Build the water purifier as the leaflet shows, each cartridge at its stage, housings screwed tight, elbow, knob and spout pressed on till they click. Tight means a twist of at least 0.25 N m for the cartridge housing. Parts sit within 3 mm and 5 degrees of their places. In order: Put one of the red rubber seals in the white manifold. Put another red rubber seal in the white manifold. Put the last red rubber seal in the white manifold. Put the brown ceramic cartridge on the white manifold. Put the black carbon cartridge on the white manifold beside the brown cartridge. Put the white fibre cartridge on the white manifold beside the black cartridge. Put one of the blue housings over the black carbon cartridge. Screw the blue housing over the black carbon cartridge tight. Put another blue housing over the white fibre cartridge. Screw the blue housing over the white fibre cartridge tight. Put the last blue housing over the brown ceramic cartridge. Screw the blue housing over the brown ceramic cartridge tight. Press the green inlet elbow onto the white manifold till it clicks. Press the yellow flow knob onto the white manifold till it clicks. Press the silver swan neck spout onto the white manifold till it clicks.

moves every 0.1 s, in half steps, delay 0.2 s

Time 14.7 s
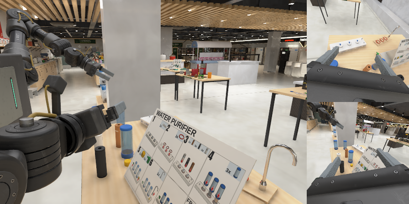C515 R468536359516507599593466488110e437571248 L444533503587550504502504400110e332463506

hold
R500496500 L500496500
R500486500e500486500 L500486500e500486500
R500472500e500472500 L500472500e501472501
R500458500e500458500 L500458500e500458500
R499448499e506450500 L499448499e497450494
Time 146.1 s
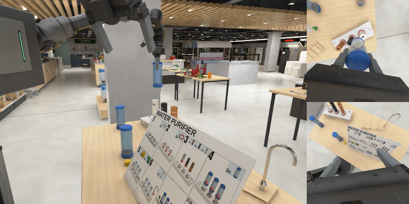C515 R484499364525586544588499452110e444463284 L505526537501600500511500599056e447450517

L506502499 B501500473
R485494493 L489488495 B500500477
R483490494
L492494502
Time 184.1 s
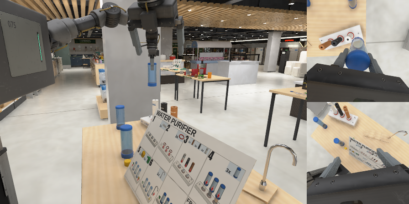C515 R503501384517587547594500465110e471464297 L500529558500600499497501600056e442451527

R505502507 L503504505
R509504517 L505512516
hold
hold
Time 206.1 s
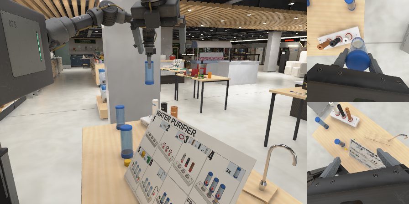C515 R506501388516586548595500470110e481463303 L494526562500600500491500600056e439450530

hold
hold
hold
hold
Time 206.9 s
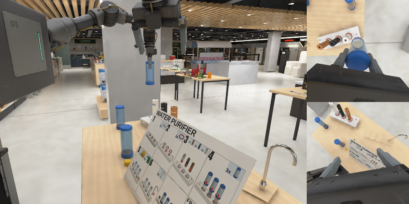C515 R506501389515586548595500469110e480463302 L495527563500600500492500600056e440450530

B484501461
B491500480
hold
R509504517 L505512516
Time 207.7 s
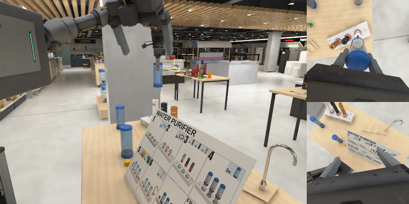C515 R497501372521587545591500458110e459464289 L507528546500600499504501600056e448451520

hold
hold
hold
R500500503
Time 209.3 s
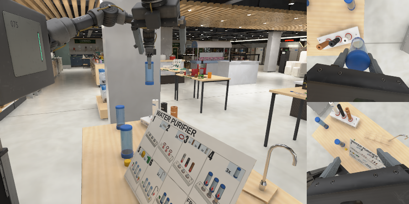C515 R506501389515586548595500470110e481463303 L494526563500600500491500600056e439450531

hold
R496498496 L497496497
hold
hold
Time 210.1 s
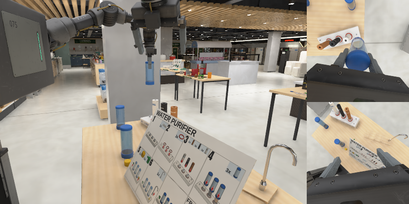C515 R506501389515586548595500470110e480464302 L494527563500600500491500600056e439450530

B481501454
B485501463
B493500483
R507504511 L504508511
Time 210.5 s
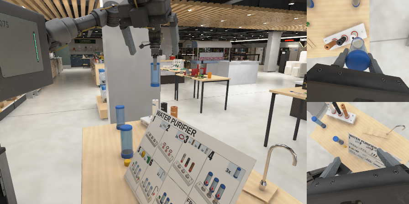C515 R498501376520587546592500460110e464464291 L504527550500600499501501600056e446451522

R511504519
hold
L497496498
hold
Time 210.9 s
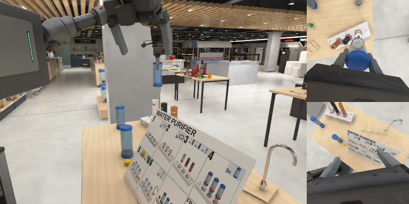C515 R496501371521586546591500458110e459464288 L507528545500600500505500600056e448450520

hold
hold
hold
hold
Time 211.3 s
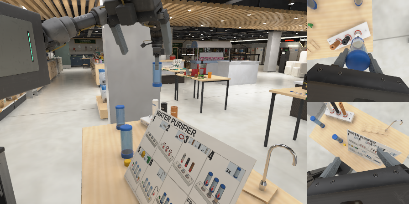C515 R495501371522586546591500458110e459464289 L506526545500600500504500600056e448450520

hold
B502500505
B508500519
L500498500 B515500536
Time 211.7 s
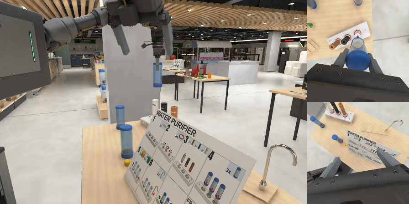C515 R496501372521586545591500458110e459464289 L507528546500600499504501600056e448450520

R506502508 L504504508 B519501546
B517501542
B511500526
L494494494
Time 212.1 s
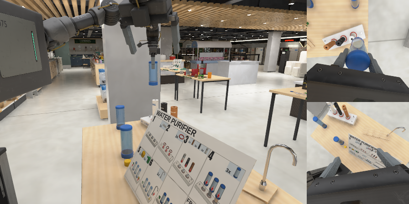C515 R503501382518586548594500466110e473464297 L498526557500600500496500600056e442450527

R489494483 L493486484
L495486483
hold
hold
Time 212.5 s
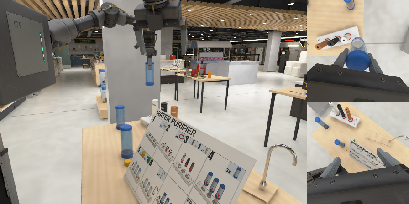C515 R507501391515587548595500470110e481463303 L494528565500600499491501600056e439450531

hold
hold
hold
hold
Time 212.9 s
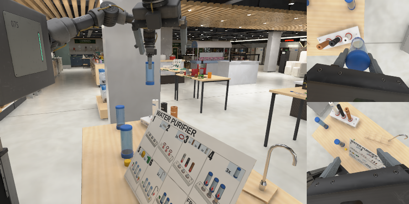C515 R507501390515586548595500470110e481464303 L495528564500600500491500600056e439450530

hold
B499500498
B495500488
B488500471
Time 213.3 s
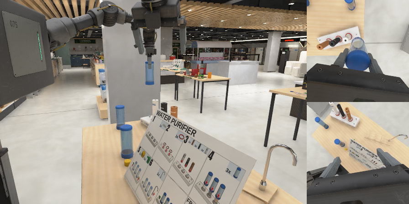C515 R506501389515586548595500470110e481464303 L494527563500600500491500600056e439450530

R494498494 L497496494 B482501456
B482501454
B486501465
B493500484
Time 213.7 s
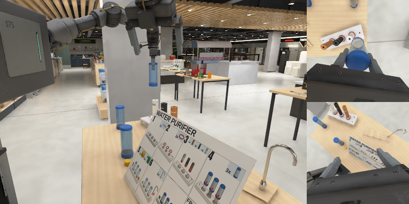C515 R502501381518587546593500463110e469464295 L502528555500600499498501600056e444451525

R509502512 L504508511
hold
hold
hold
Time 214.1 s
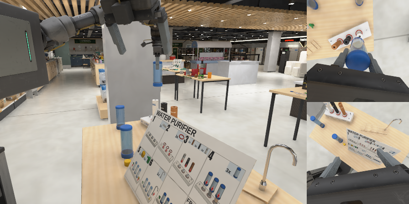C515 R495501369522586546590500457110e458464288 L507526543500600500505500600056e448450519

hold
hold
hold
R502502507
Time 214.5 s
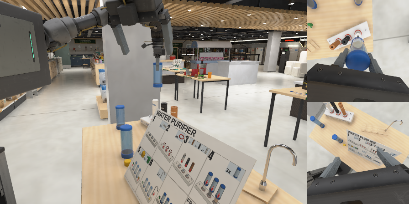C515 R496501371521586546591500458110e459463288 L507527545500600500504500600056e448450520

hold
hold
B502500506
B509500520
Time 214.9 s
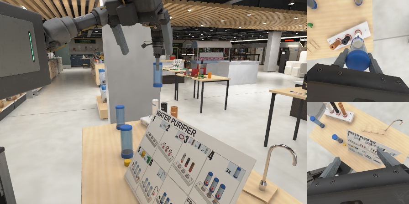C515 R496501371521586545591500458110e459464288 L507528545500600499504501600056e448450520

B516501537
R506502508 L504506508 B519501546
B516501540
R502500507 B510500524
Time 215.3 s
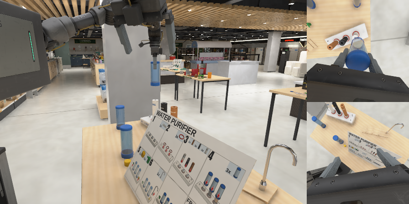C515 R499500377519586547593500462110e468464294 L501526551500600500499500600056e445450524

L494492494
R489494483 L493484484
hold
hold
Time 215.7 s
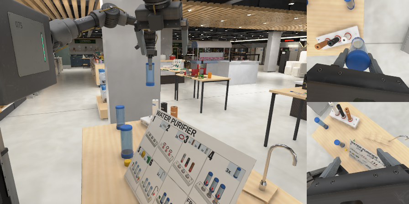C515 R507501392515587547595500470110e481464303 L495529566500600499491501600056e439451531

hold
R504502510 L503508509
hold
hold
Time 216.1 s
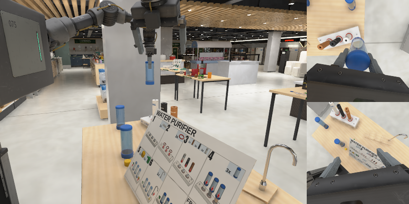C515 R506501388515586548595500470110e480464302 L495527563500600500491500600056e439450530

hold
hold
B499500498
B495500487
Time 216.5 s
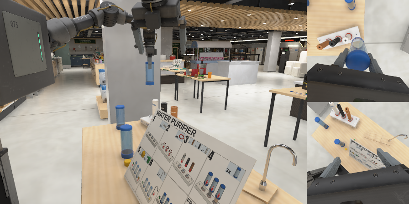C515 R506501389515586548595500470110e480464302 L494527563500600500491500600056e439450530

B488500471
R494498494 L497494494 B482501457
R491496486 L495490487 B481501455
B486500465
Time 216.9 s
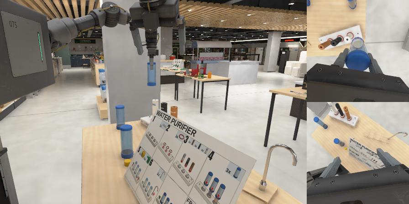C515 R504501385517587547594500466110e474464298 L499528559500600499495501600056e442450528

hold
R507502513 L503508512
R511504519 L507512518
hold
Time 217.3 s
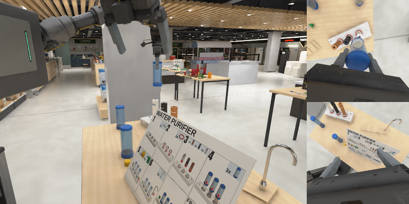C515 R494500368522586546590500457110e458464287 L507526542500600501505499600056e449450519

hold
hold
hold
hold
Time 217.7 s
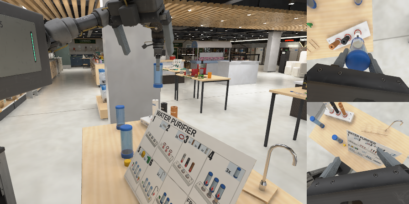C515 R496501372521587545591500458110e459464288 L507528546500600499504501600056e448451520

hold
hold
hold
B503500507
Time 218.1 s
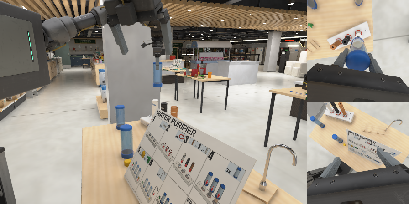C515 R496501371521586546591500458110e459464288 L507527545500600500504500600056e448450520

B510500523
B516501539
R508502509 L504506508 B519501547
B516501540
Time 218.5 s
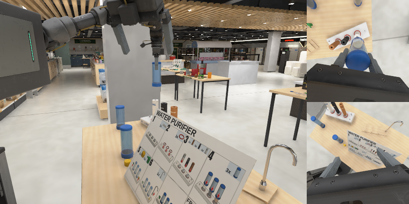C515 R497500373521586546592500460110e463464291 L504526548500600500502500600056e447450521

B509500522
L494492494
R487494481 L493484484
L496486484
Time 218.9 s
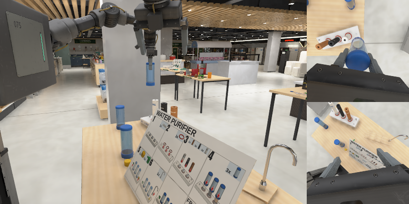C515 R508501392515587547595500470110e481463303 L495529566500600499491501600056e439450531

hold
hold
hold
hold
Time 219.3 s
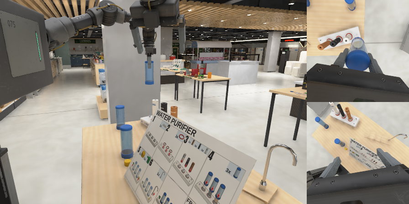C515 R506500388516586548595500470110e480463302 L494526562500600500491500600056e439450530

hold
hold
hold
B499500497
